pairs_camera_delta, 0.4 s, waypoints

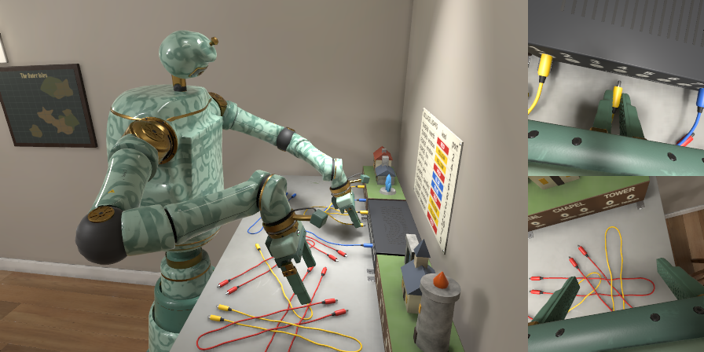R 90 214 736, 41 88 25, -21 36 -91, 110. L 318 160 1204, 45 86 23, -22 36 -91, 11. Base. Camera 641, -5 -93 -36

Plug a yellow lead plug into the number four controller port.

R: position x=+0 y=+0 z=+0 rotation rx=-0.1 ry=+0.2 rz=-0.4 | L: position x=+12 y=+0 z=-3 rotation rx=-0.2 ry=+0.8 rz=-2.0 grip=-11 | base forward=+0 left=+0 turn_left=+0.0
